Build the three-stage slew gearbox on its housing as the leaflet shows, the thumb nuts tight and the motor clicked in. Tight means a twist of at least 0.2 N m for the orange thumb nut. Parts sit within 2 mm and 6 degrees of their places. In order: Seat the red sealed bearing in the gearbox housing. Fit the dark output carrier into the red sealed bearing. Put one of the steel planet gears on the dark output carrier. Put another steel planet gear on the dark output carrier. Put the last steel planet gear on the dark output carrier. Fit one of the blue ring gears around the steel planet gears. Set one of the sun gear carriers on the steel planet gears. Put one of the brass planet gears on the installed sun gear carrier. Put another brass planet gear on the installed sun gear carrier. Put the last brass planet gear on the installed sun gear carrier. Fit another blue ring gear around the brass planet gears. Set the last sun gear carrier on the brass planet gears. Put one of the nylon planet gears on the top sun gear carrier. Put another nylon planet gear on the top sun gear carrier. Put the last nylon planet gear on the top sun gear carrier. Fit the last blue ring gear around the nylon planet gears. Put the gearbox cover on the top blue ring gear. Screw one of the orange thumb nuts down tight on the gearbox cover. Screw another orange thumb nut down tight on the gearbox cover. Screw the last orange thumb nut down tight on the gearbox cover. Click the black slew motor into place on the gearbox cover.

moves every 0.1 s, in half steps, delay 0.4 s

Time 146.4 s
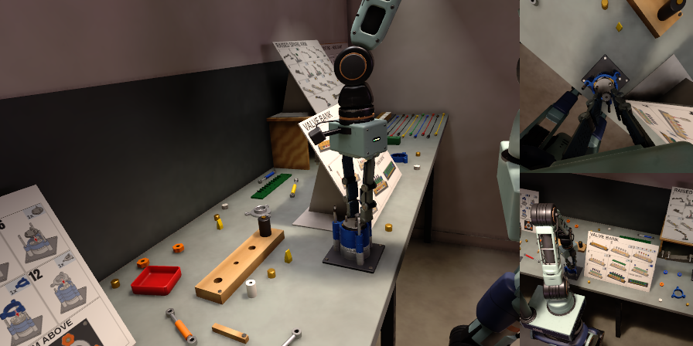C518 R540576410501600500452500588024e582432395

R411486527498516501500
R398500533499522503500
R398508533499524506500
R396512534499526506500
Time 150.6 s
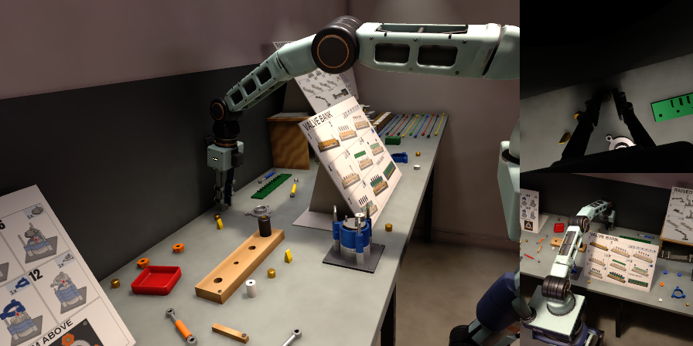C518 R460596489482598510552500586028e537498431

hold
R500500500
hold
hold
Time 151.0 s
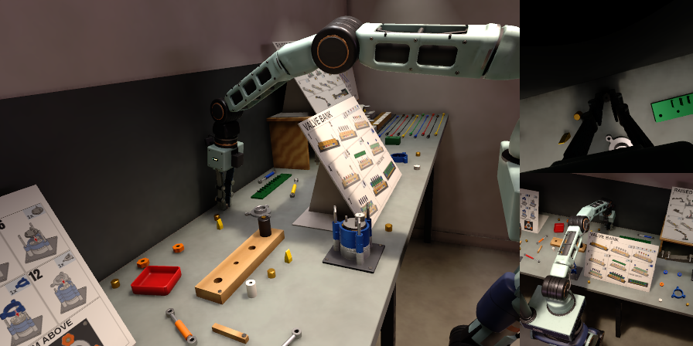C518 R460596489482598510552500586016e537498431

R503484498
R507466496
R511440491
R517424482
R528420461
R537428439
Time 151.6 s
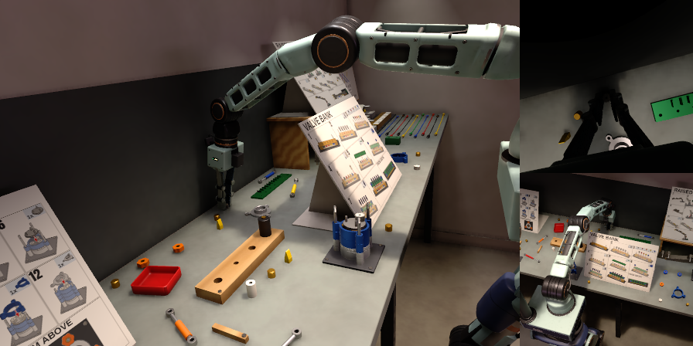C518 R461595489482598510552500586016e538497430

R543442421e524404436
R545456413
R547470409
R548476407
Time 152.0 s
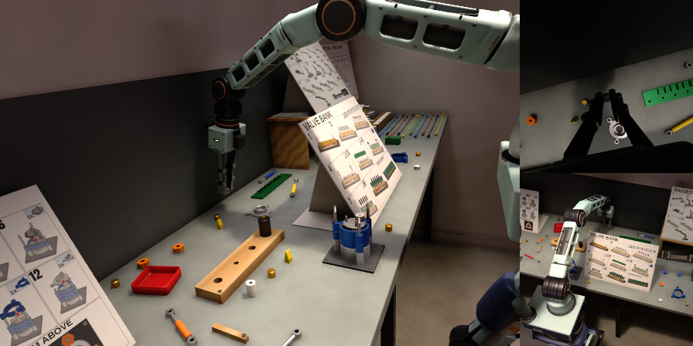C518 R465581484481598511552501586016e541481425

R551480407
R554482410
R559482414
R564480418
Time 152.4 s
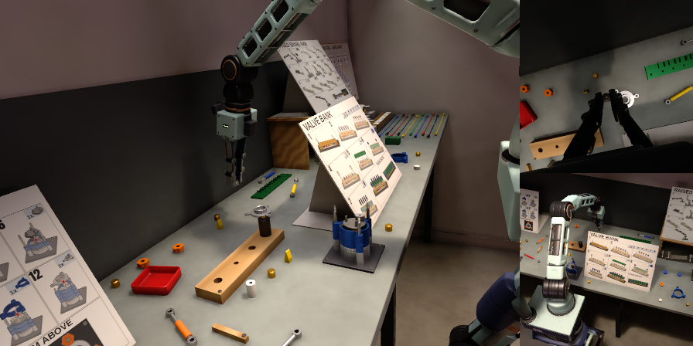C518 R474571466481598511552501586016e548460411

R569480422
R575482427
R580482431
R585480435
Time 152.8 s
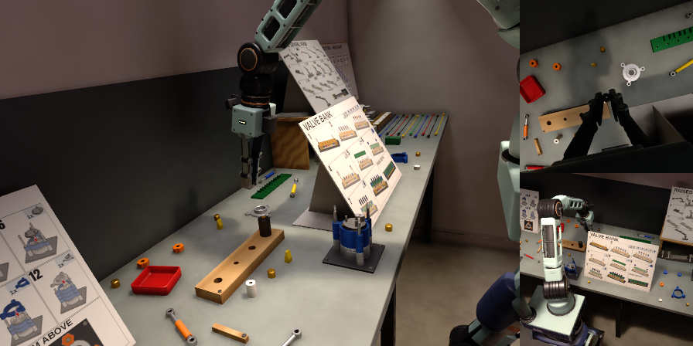C518 R486567446481598511552501586016e558447400

R586482442
R587484443
R588490445
R586498449
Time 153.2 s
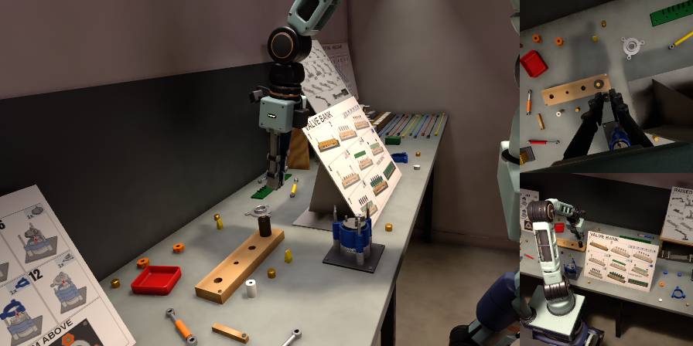C518 R502563430481598511552501586016e573436391

R570514457
R553528467
R529532482
R510528494
